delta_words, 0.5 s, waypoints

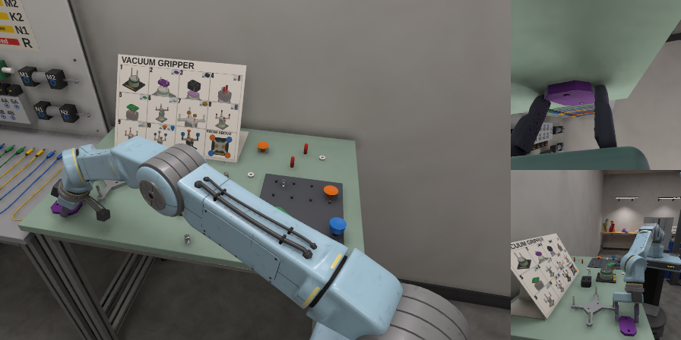R -481 634 612, -52 85 7, -13 0 -99, 57. Base. Camera 651, 1 62 78, 100 -2 0

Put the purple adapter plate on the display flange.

R away 1 tipaway 0 close 15 B500500500
